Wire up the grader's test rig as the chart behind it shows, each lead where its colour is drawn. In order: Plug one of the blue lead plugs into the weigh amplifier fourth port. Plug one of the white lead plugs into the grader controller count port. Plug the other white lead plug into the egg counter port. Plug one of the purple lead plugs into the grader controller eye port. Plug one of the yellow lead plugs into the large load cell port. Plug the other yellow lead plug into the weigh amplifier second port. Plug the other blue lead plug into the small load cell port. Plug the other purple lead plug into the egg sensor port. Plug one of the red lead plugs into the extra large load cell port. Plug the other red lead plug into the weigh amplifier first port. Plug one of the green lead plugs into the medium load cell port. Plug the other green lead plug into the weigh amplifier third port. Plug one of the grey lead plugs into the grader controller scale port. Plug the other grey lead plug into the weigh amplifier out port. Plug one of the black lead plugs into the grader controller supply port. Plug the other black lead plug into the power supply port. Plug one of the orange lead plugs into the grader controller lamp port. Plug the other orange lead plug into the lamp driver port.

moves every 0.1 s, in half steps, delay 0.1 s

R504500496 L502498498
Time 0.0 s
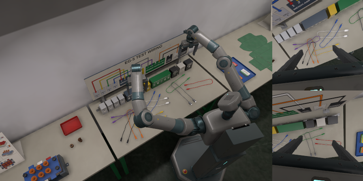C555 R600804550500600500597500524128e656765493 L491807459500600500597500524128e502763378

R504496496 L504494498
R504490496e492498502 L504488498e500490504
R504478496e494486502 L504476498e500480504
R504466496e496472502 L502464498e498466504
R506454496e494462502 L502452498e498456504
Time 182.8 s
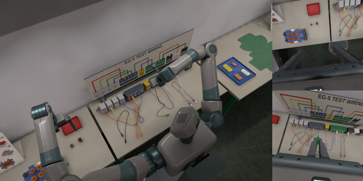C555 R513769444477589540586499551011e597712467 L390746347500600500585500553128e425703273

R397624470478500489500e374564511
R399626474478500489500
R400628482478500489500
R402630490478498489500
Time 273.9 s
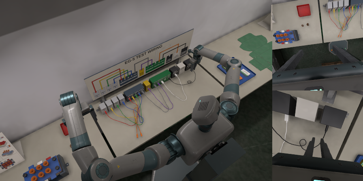C555 R623859552500600501575500566024e675772488 L417746362500600500585500553128e452703288

R405498382498444500500
R405498382498444500503
R405498382498442500500
R407498382498442500500e474500511
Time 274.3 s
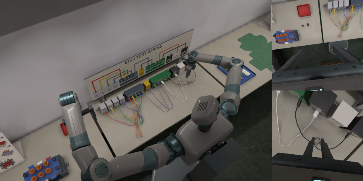C555 R607859533501600501551499586027e676771488 L417746362500600500585500553128e452703288

R407500382498444500500e464500515
R405500384498444502500e454496519
R405500384498444502500e444504521
R407498386498444502504e435502522
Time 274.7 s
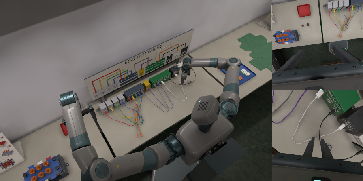C555 R591859515501600500520500598027e670771490 L417746362500600500585500553128e452703288

R407496384498444500500
R409498384498444500500
R407498384500444500500
R407498384500444502500
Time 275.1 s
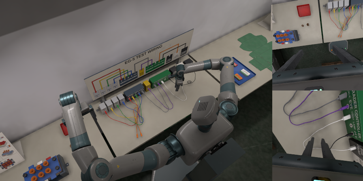C555 R575859496501600500488500599031e658772494 L417746362500600500585500553128e452703288

R407498384498444502500
R409498384498444500504e386502515
R409500384498444500500
R409500386500444500500
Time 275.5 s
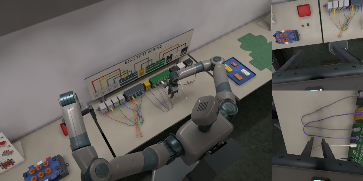C555 R560859477501600500458500591035e640772497 L417746362500600500585500553128e452703288

R407500384500444500500
R407498386500444502500
R407498384498444502500e364506485
R409498386498444502503
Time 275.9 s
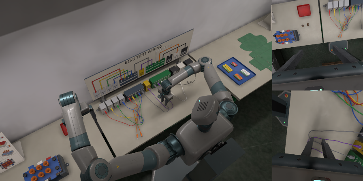C555 R544859458501600501431500572035e617774496 L416746362500600500585500553128e452703288

R409498386498444500500
R409498386500444500503
R409498384500444500500
R409498384500444502500
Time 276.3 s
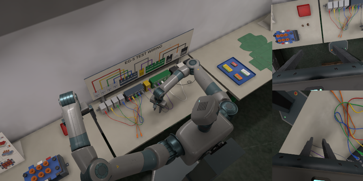C555 R528859440501600500412501547039e594775490 L416746362500600500585500553128e452703288

R409498384500444502500e367504435
R409498386498444502503e372504427
R409498386500444502500e376498421
R409498386500444502500
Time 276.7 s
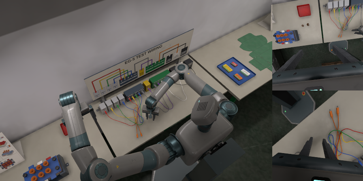C555 R512859421501600500401501516042e572775479 L416746362500600500585500553128e452703288

R413506388500444502500
R418518394498442502500
R436534418498448502500
R459546447500456502503
